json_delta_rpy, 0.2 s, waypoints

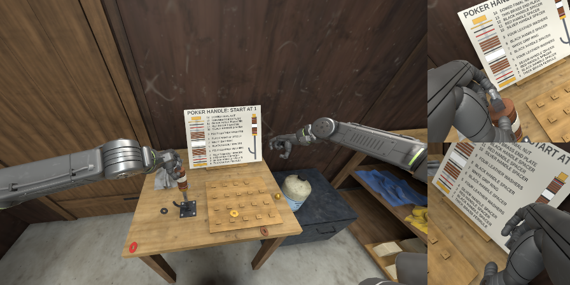R 523 -370 202, -9 33 -94, 97 26 0, 26, tips 13 13 91, 13 66 92, 5 37 62, -8 34 56, -18 33 50. L 467 25 254, -5 -42 -91, -99 13 0, 15, tips 13 -17 90, 15 -52 92, 5 -37 56, -9 -35 50, -18 -34 45. Base. Camera 138 -19 621, 76 -16 -62, -21 -98 0

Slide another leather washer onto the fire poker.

{"right": {"grip": 0.33, "thumb": {"thumb_x": 0.0, "thumb_y": -0.1, "thumb_z": 0.0}, "middle": {"middle_x": 0.0, "middle_y": 0.0, "middle_z": 0.1}, "ring": {"ring_x": 0.0, "ring_y": -0.5, "ring_z": -0.4}, "little": {"little_x": 0.2, "little_y": 0.0, "little_z": 0.1}}, "left": {"position": {"x": -0.2, "y": -0.2, "z": -3.0}, "grip": 0.16, "thumb": {"thumb_x": -0.3, "thumb_y": -0.6, "thumb_z": -0.2}, "index": {"index_x": 0.9, "index_y": 3.7, "index_z": -1.6}, "middle": {"middle_x": 0.0, "middle_y": 0.0, "middle_z": -0.3}, "ring": {"ring_x": -0.1, "ring_y": 0.0, "ring_z": -0.1}, "little": {"little_x": 0.5, "little_y": 0.0, "little_z": 0.1}}, "base": {"forward": 0.0, "left": 0.2, "turn_left": 0.0}}
